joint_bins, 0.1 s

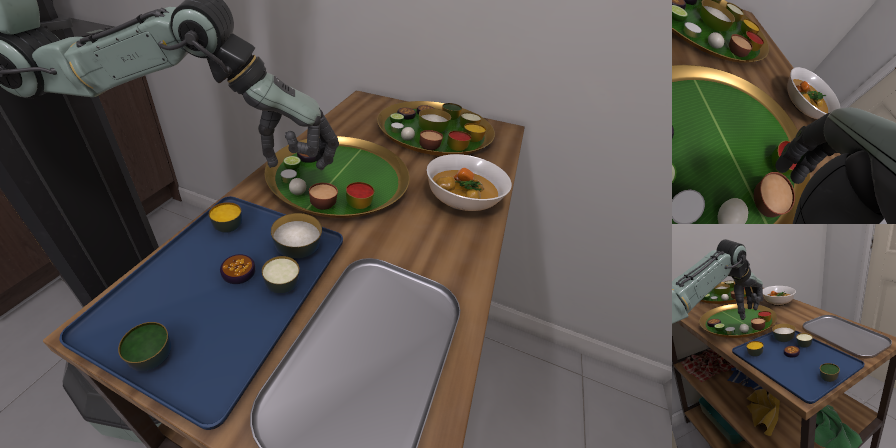R joints -28 -6 116 9 -74 -16, 444 253 101, 2 0 -100, 71 70 1, 72, tips 20 11 149, 31 101 150, 8 102 150, -13 49 79. Torso joints 802. Base. Camera 874 -172 456, -46 60 -65, 77 63 4

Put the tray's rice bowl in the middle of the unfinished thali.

141 130 126 133 127 122 159 128 128 128 128 128 128 128 128 128 128 128 128 128 128 128 128
